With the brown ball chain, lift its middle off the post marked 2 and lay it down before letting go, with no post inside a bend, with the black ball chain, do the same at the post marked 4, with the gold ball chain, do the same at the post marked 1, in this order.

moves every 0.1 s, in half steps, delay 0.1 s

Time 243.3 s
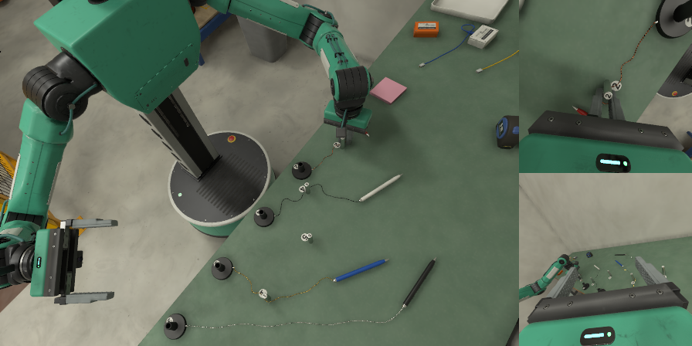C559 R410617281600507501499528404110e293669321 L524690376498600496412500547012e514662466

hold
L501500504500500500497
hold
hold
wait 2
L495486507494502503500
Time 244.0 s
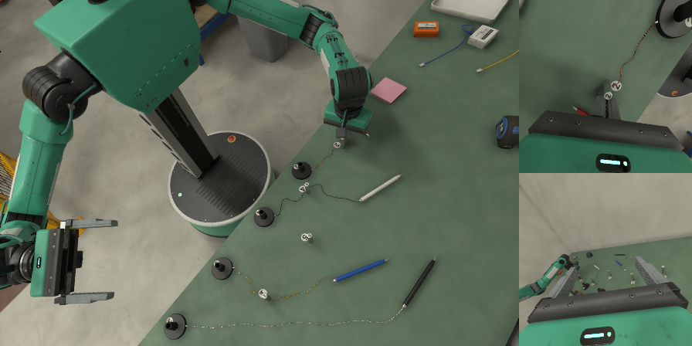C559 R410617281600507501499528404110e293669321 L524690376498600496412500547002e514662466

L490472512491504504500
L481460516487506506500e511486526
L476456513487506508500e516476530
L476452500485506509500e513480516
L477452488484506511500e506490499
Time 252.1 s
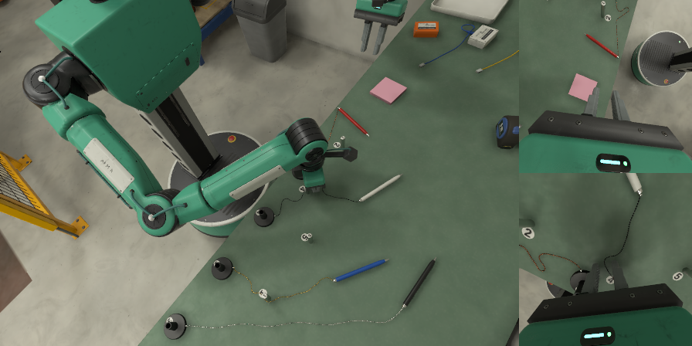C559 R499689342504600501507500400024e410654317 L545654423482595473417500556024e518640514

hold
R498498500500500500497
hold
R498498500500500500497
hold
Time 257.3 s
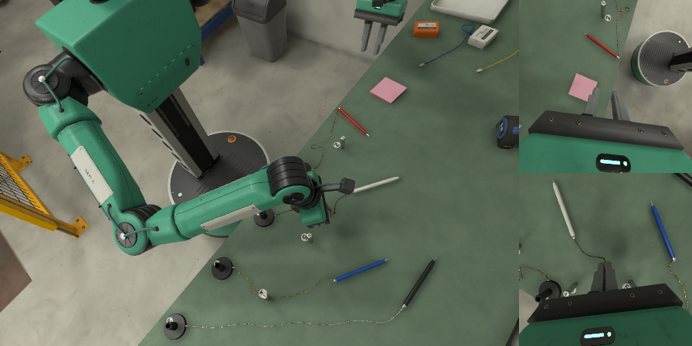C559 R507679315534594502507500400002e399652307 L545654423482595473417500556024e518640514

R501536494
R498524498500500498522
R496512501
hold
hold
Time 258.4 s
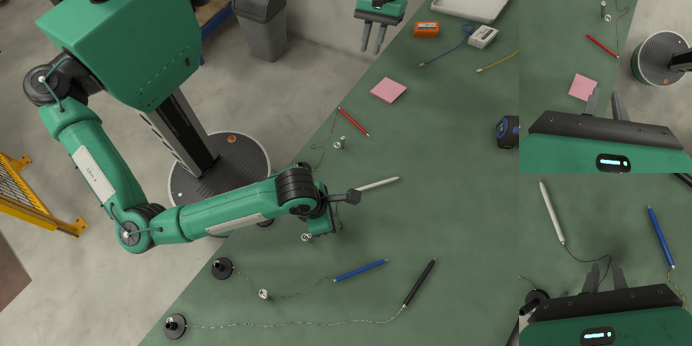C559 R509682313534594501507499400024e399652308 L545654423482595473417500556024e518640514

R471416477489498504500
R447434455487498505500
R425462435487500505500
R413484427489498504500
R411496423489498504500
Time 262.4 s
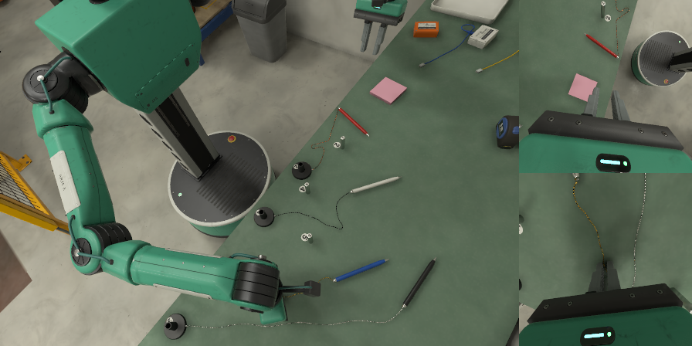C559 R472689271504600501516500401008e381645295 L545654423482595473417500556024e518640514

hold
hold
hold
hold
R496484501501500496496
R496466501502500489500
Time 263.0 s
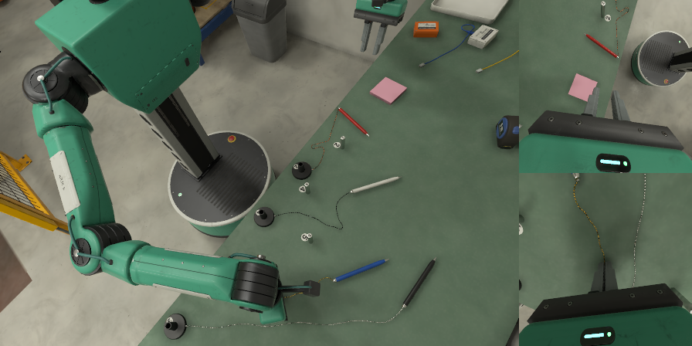C559 R472689271505600501516500401000e380645295 L545654423482595473417500556024e518640514

R494450499503500485500
R492444499503500483500
R492442499503500481500
R488448500503500483500e472500493
R482460501503500485500e473506495
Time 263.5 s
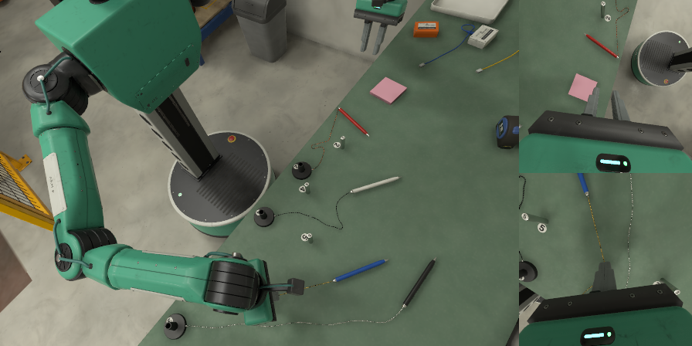C559 R471676271519598503516500401000e373643292 L545654423482595473417500556024e518640514

R478470504504500487500
R484480513502500487500
R493488526502500487500
R504496534502500487500
R510498533502500487500
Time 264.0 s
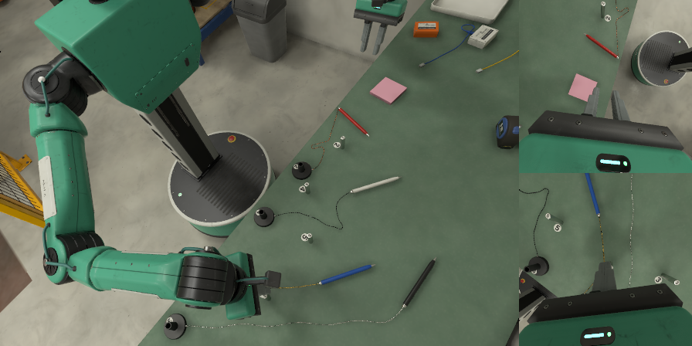C559 R468670274530595505516500401000e365645291 L545654422482595473417500556024e518640514

R508500523503500493500
hold
hold
hold
hold
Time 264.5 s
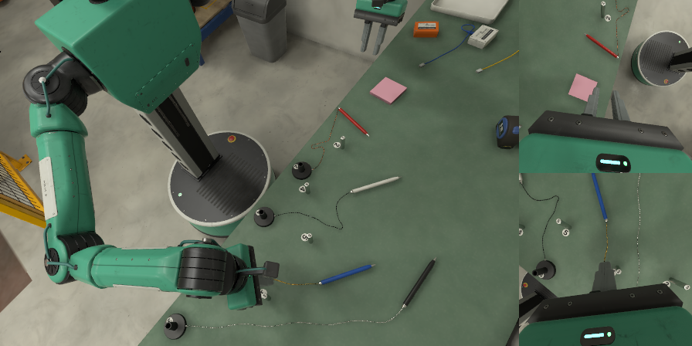C559 R470670278534594506516500401000e364647291 L545654422482595473417500556024e518640514

hold
hold
hold
hold
hold
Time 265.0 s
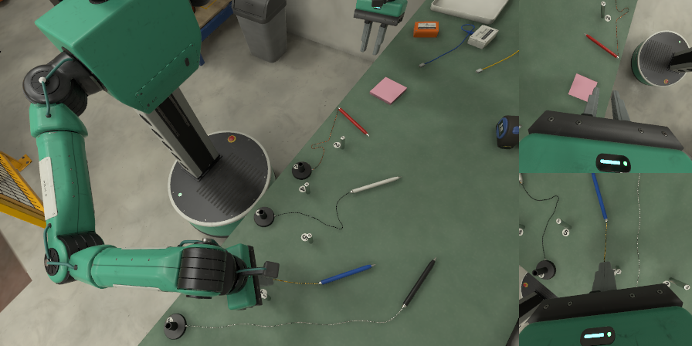C559 R470670278534594506516500401000e364647291 L545654422482595473417500556024e518640514

hold
hold
hold
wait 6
R501504514
R505514530
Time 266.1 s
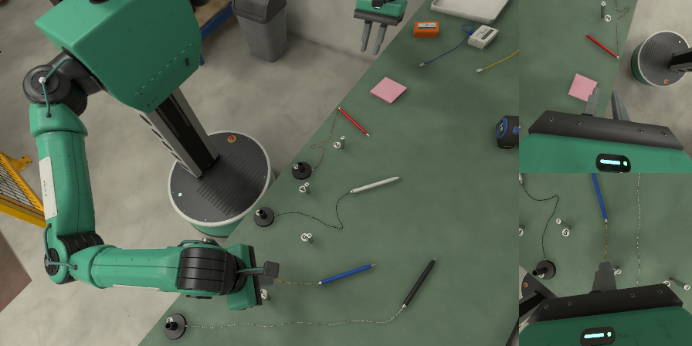C559 R470670278534594506516500401000e364647291 L545654422482595473417500556024e518640514

R511524549
R515530560
R516534564
R513538561500500498500
R508542541
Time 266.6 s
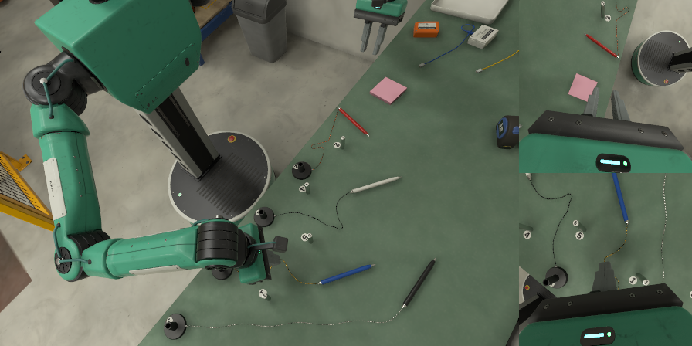C559 R473678291534594506516500401000e365651293 L545654423482595473417500556024e518640514

R503542518
R499536506
R498522500500500500524
R498510500
hold
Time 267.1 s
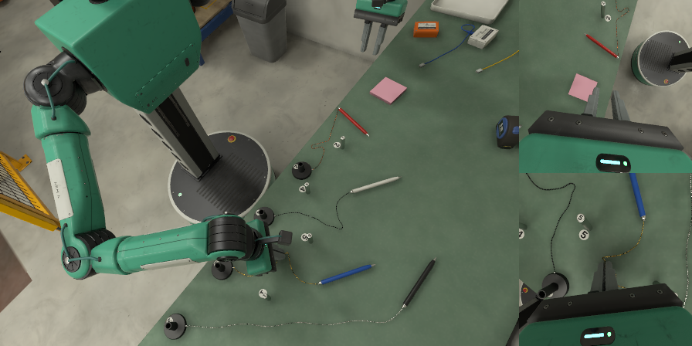C559 R475687295534594506516500401012e365656295 L545654422482595473417500556024e518640514

hold
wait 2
R494490499
R489480498
R489474498
R490476500
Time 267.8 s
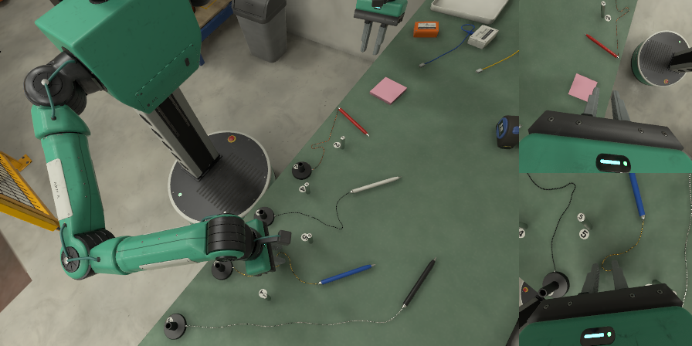C559 R474686295534594506516500401024e364656295 L545654423482595473417500556024e518640514

R494486501
R496494501
hold
hold
R494484499
R487468498
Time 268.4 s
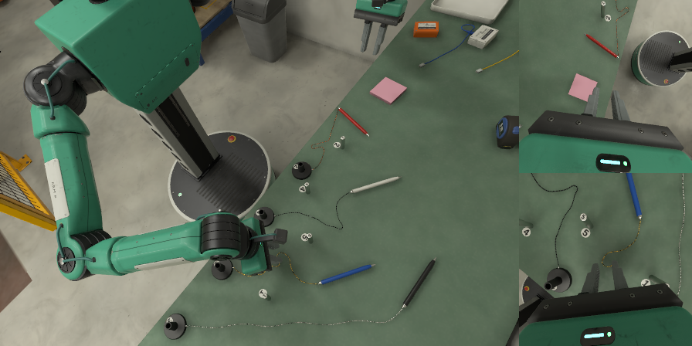C559 R473683295534594506516500401024e364655294 L545654423482595473417500556024e518640514

R479444498
R473430497
R469420496
R471424495
R477438496
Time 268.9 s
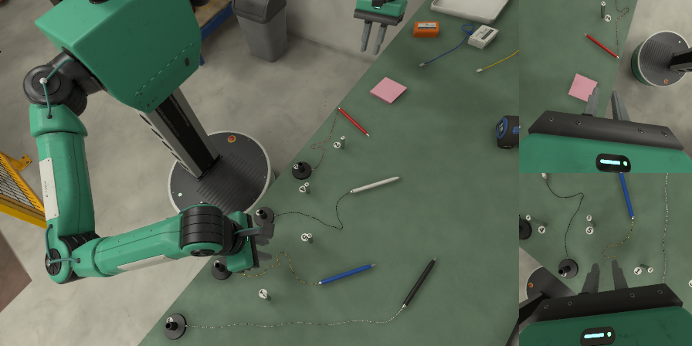C559 R468669294534594505516500401024e361649291 L545654423482595473417500556024e518640514

R483458497
R490478500
hold
hold
hold
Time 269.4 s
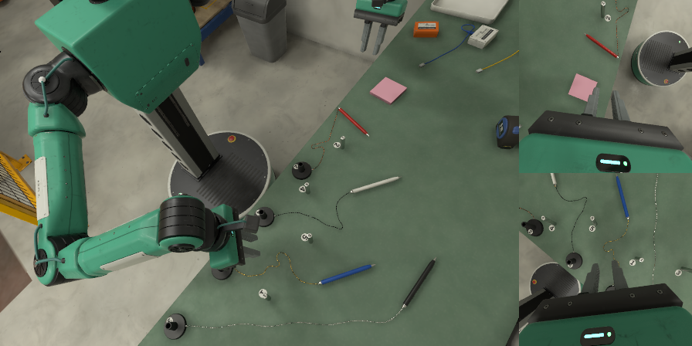C559 R464659294534594506516500401024e360645290 L545654422482595473417500556024e518640514

hold
hold
hold
hold
hold
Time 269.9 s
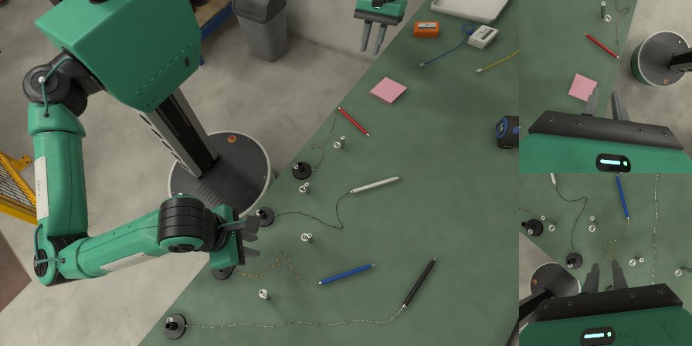C559 R464659294534594506516500401024e360645290 L545654422482595473417500556024e518640514

hold
hold
hold
hold
hold
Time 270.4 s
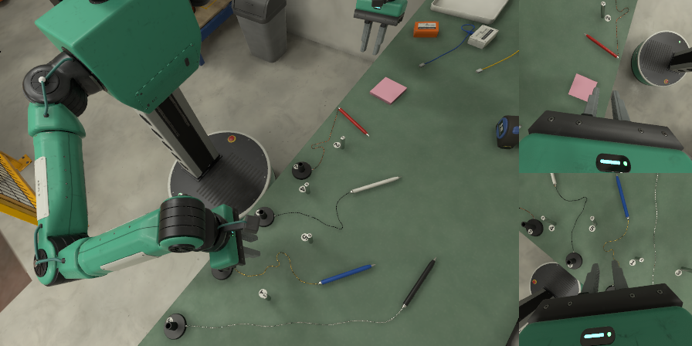C559 R464659294534594506516500401024e360645290 L545654422482595473417500556024e518640514

done
